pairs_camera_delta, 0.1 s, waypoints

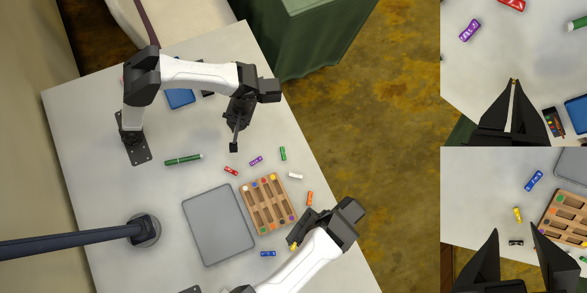R 211 278 913, 2 32 95, -78 -59 21, 53. L 46 -48 1039, -1 28 96, -95 -32 9, 7. Camera 1061, 0 -28 -96

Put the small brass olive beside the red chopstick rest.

R: position x=-15 y=-25 z=+9 rotation rx=-0.5 ry=-2.1 rz=-11.4 grip=-6 | L: position x=+0 y=+32 z=+19 rotation rx=+0.1 ry=+2.0 rz=+5.3 grip=-3
